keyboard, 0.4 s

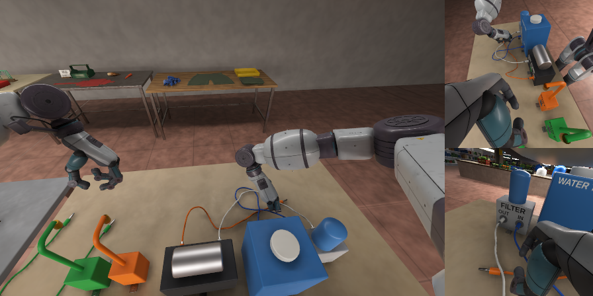R 224 651 386, 36 93 7, 19 0 -98, 13, tips 24 35 134, 26 82 136, 9 54 93. L -381 403 281, -28 86 -43, -88 -41 -24, 10, tips 24 -37 133, 26 -80 135, 9 -54 93. Base. Camera 1548, 0 65 76, 100 0 0

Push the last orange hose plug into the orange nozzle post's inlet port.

R> d17 f22 w6 q4 x1
